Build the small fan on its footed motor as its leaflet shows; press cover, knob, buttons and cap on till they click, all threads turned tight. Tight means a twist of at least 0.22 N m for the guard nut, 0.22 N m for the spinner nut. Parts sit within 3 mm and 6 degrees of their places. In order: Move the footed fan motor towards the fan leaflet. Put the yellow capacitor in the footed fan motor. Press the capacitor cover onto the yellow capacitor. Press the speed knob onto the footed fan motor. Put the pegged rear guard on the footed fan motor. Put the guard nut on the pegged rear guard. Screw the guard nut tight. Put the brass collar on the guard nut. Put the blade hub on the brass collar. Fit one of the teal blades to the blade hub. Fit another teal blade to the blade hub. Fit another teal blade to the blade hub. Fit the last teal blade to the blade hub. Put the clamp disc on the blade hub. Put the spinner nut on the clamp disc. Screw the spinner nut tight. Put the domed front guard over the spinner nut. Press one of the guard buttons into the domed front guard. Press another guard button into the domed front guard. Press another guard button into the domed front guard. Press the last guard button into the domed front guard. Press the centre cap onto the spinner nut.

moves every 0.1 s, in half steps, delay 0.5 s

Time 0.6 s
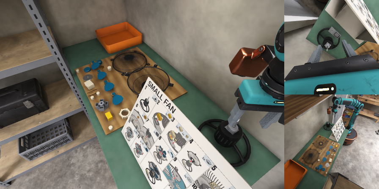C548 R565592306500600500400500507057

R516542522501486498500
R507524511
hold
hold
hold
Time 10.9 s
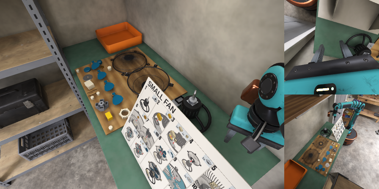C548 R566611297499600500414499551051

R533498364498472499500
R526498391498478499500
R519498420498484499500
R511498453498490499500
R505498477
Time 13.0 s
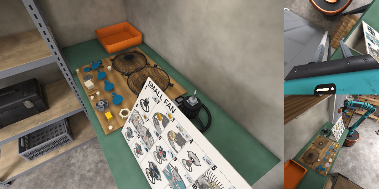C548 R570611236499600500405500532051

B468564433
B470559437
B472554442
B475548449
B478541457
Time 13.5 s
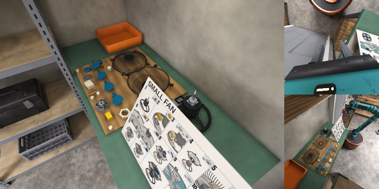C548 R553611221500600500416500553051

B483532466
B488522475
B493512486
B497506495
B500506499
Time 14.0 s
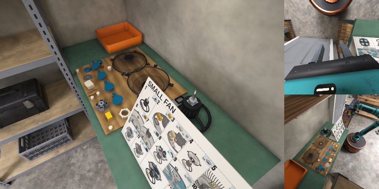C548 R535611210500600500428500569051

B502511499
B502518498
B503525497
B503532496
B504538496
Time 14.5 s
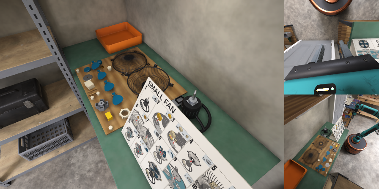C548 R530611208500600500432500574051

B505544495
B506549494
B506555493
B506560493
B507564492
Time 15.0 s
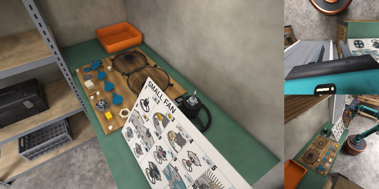C548 R524611217499600500433500574051

B508568491
B508571491
B508575491
B508577491
B509578490
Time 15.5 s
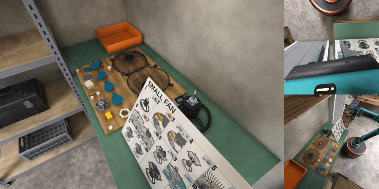C548 R511611237500600500435500576051

B509579490
B509579490
B508580490
B508579490
B509578491
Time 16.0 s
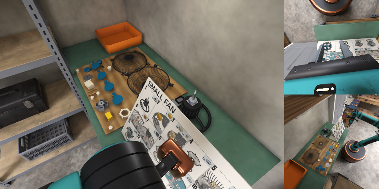C548 R493611266500600500437500578051

B509575491
B508573491
B507570491
B507566492
B507562492
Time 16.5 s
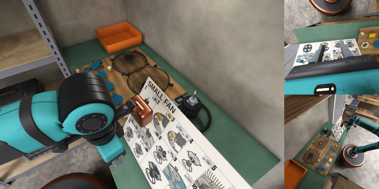C548 R474611297500600500440500580051

B507557493
B506552494
B505547494
B504541495
B504535496
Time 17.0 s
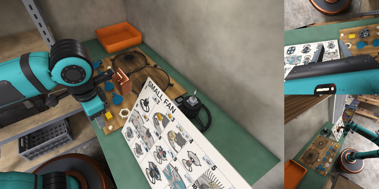C548 R459611326500600500442500582051

B503529497
B502522497
B501515498
B501508499
hold
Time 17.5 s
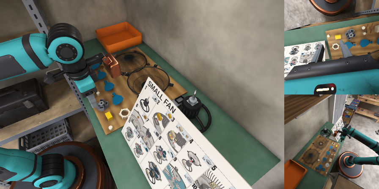C548 R449611346500600500444500583051

hold
hold
hold
hold
R502512501499500504500
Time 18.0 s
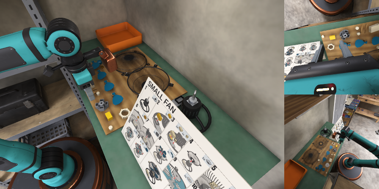C548 R446611353500600500445500583051

R505528504496500507500
R512554508492502512500
R519576512488502517500
R525598514484504522500
R529614515481504527500
R527614515483504526500
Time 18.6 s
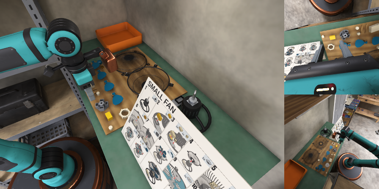C548 R446612353499600500445500583051

R521606513487502521500
R514582509
R507560504496500505500
R502534501
hold
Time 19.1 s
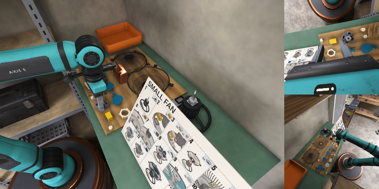C548 R451629355485598491447500585051

hold
hold
hold
R500510500
R500524500
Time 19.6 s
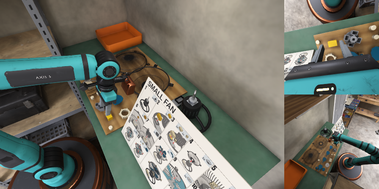C548 R453643357478597486447500585051

R497542501
R497552501
R498552499
R498544499
R498528499
R498514499
hold
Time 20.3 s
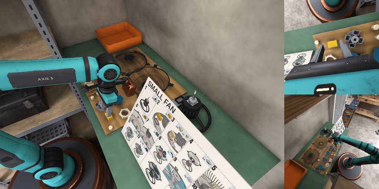C548 R453647357478597486447500585051

hold
R498498499500500500460
R498498499500500500460
R498498499500500500460
R498498499500500500490
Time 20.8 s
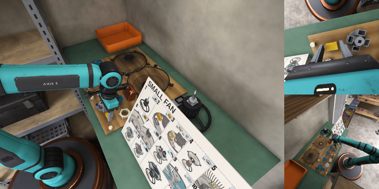C548 R453655357478597486447500585051

R498498499500500500490
R498498499500500500490
hold
hold
hold
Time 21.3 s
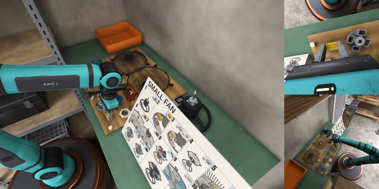C548 R453655357478597486447500585037

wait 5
R500480500
R503462503
R521442513
R543432524
R577432541
R602436556
R620440565
R627442570500498500500
R627444568503488499500
R622446564503476497500
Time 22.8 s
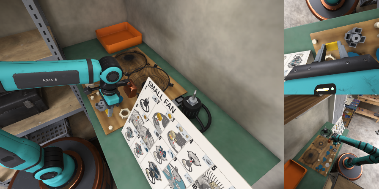C548 R456648359478597486447500585037

R613458553506462495500
R602472541506454495500
R586486525506454495500
R573496515503454497500
R573504507501442498500
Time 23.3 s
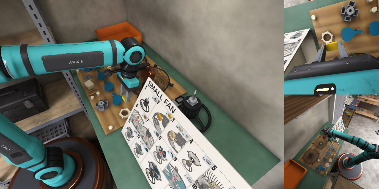C548 R478636370478597486446500584037

R584510501499422497500
R607518500496402499500
R628524499496386499500
R645530500494378498500
R651532500494376498500
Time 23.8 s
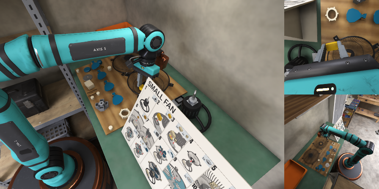C548 R498631378484597484425498566037

R634530501495386496500
R611526502497400497500
R582524501497428497500
R563522501499454497500
R541528503
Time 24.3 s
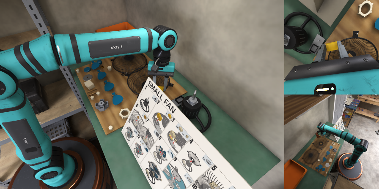C548 R519635378497597477400499509037

R523532501
R508532501
R500526500500498500500
hold
hold
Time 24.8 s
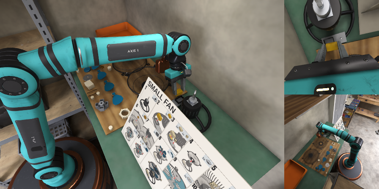C548 R541641379513597478414500448037

R498500499
hold
hold
hold
R498498499
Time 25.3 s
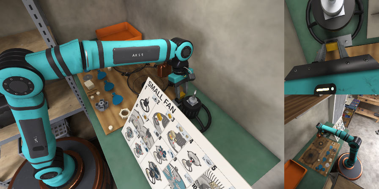C548 R544647379514597478417500445037

R498502499
R498506499
R498510499
R498512499
R498512499
R497512501
R497512501
R497512501
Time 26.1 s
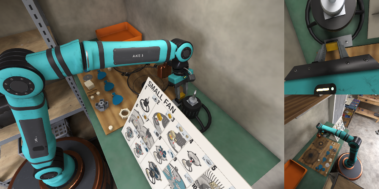C548 R544648379514597479417500445037

R498512499
R498510499
R498508499
hold
hold
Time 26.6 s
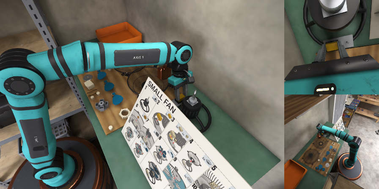C548 R544651379514597478417500445037

hold
R498498499500500500510
hold
hold
hold
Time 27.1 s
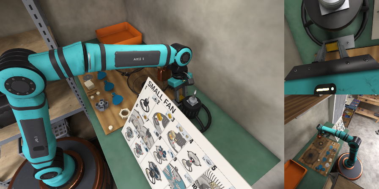C548 R544653379514597479417500445037

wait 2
R496478501
R489460503501502498500
R465444510501510498500
R434440517503520499500
R397446526504534501500
R364454532506544502517
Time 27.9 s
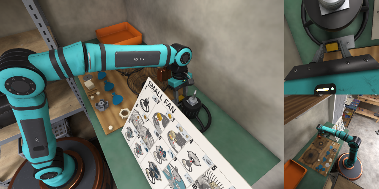C548 R544653379514597478417500445047

R343464538508550502500
R333472543506550502500
R329478542504552501500
R327484542501556503500
R327490542501558503500
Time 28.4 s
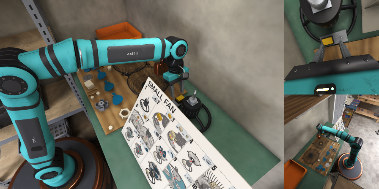C548 R536644381513597478412501452047

R325494543499558502500
R327498544499556502500
R325498543499554502500
R325498541499554504500
R327498542499556504500
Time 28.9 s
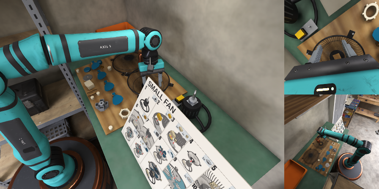C548 R505639389505597478401502484064

R327500544499556504500
R327500544499556504500
R327500544499554502500
R327500544499556504500
R336504542499556502500
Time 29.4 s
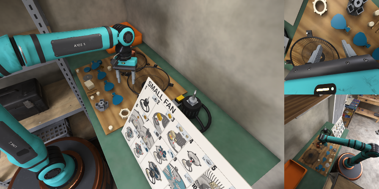C548 R472639397496597477402501522064

R349512538499554504500
R386522529501538503500
R422530519501522503500
R459524510
R482516505
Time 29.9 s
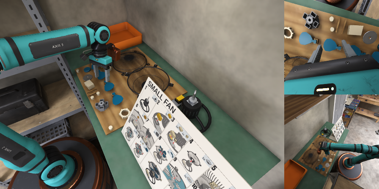C548 R439639406487597479417501556064

hold
hold
hold
R499510497
R497524497
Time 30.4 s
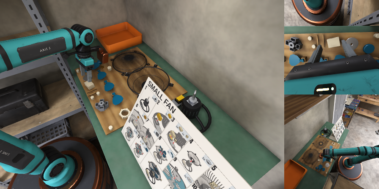C548 R417643412482597482433501574064

R497540497
R496552499
R498550499
R498542499
R499526497
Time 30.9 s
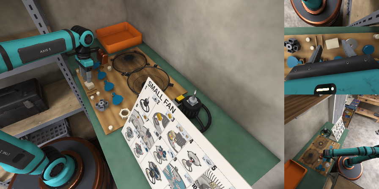C548 R417644412481597483433500574064

hold
hold
hold
R499498497500500500460
R499498497500500500460
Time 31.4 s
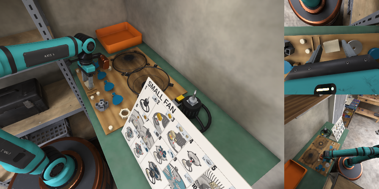C548 R416654412481597482433500574064

R499498497500500500460
R498498499500500500490
R498498499500500500490
R500498500500500500490
hold
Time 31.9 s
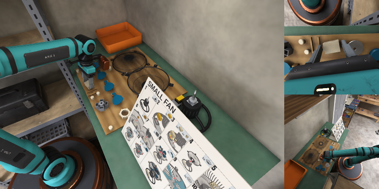C548 R416655412481597483433500574052

hold
R499498497
hold
hold
hold
R501480498
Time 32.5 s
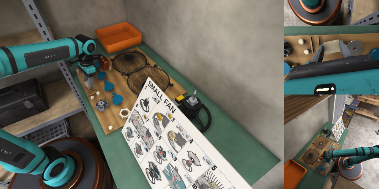C548 R416655412481597482433500574049

R505462497
R528442496502492501500
R557436493503482499500
R597438491503470499500
R628446488503460499500
R650450485503454497500
R660454484503450497500
R663452483503448497500
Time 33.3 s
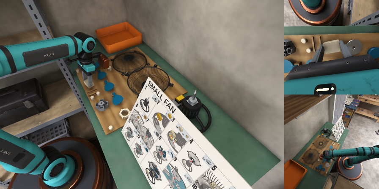C548 R417651412481597483433500574049

R665454483503448497500
R665456481503448497500
R667460477502448494500
R667470469502448494500
R667478463501448496500
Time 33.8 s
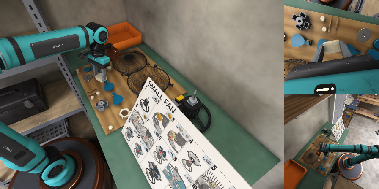C548 R441640410486597481416499555049

R666490454499446497500
R664500447497446497500
R660512438495446496500
R658518433495448496500
R657524430495448496500
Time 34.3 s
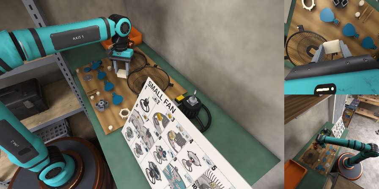C548 R473632406494598480403499523049

R655526430495448496500
R653528429494448498500
R650528432494448498500
R635530438494454498500
R613532448495462496500
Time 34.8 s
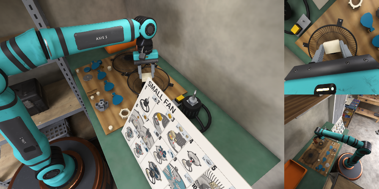C548 R504632396503598479401500487049

R576534465497474497500
R542538480
R517534493
R505528497
R500516500
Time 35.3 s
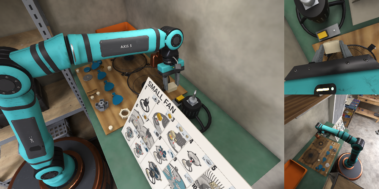C548 R534638383510597479411499455049

hold
hold
hold
hold
R497498501
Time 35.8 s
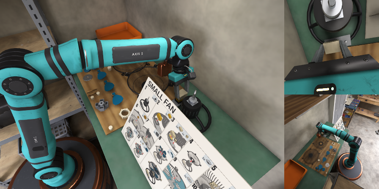C548 R544645378514597479417500445049

R497500501
R497504501
R497508501
R497512501
R497512501
R498514499
R498512499
R498510499
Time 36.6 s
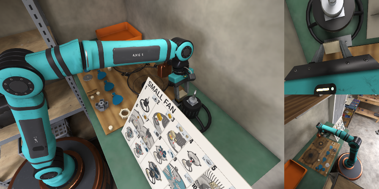C548 R544646378514597479417500445049

R498508499
R498506499
R498508499
R498512499
R498516499
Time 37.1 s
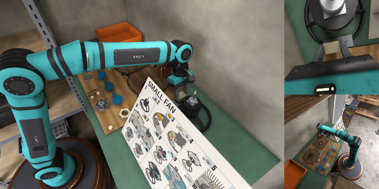C548 R544649378514597479417500445049

R498498499
hold
hold
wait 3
R497496501
hold
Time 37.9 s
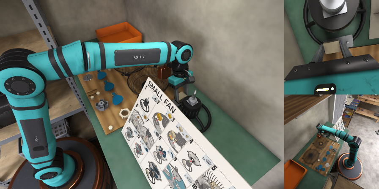C548 R544650378513597478417499445049

hold
R498498499
R498500499
R498504499
R498506499
R498508499
R498512499
R498516499
R498518499
R498498499
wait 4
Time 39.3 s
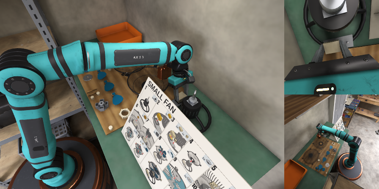C548 R544650379514597478417500445049

hold
R498496499
R498494499
R498492499
hold
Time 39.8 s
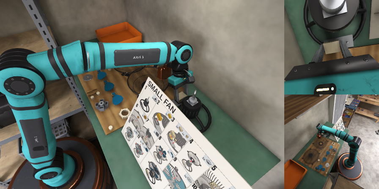C548 R544650379514597479417500445049

hold
R496498499
R498500499
R498502499
R498504499
R497506501
R497508501
R497510501
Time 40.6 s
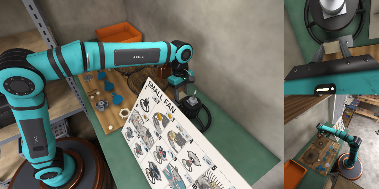C548 R544649378514597479417500445049

R498510499
R498508499
hold
hold
hold
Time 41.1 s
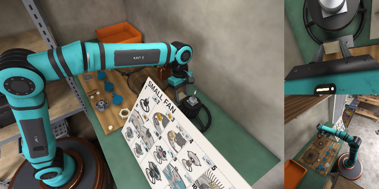C548 R544651378514597479417500445049

R498506499
R498512499
R499518497
R499522497
hold
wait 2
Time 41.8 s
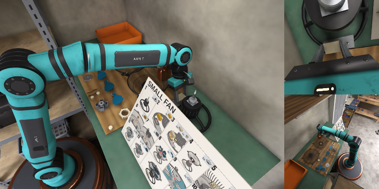C548 R544652378514597479417500445049

hold
R498510499
R497500501
R497496501
R497494501
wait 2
R498496499500500500500
hold
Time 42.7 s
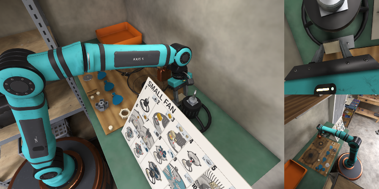C548 R544653378515597479417501445049

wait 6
R498496499500500500510
hold
hold
hold
hold
hold
R496480501
R491462503
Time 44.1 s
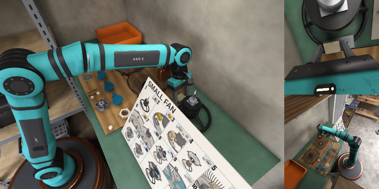C548 R544652378515597479417501445059

R474446509
R450444513
R416454521
R384468528
R360478537
R351484547500500500481
R352488558
R357490572499500502500
